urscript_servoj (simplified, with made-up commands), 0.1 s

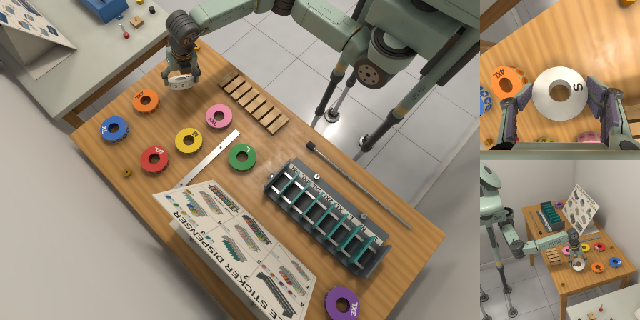R joints 92 95 -78 86 -97 93 108, 625 -477 59, 13 -21 -97, -89 40 -21, 89. Torso joints 581. Base. Camera 896 109 904, -22 -26 -94, -70 72 -3
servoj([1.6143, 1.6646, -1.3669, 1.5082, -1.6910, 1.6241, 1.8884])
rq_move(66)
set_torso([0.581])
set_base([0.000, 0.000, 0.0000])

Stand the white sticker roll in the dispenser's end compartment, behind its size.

servoj([1.6298, 1.5980, -1.2835, 1.4416, -1.5653, 1.6177, 1.9710])
rq_move(85)
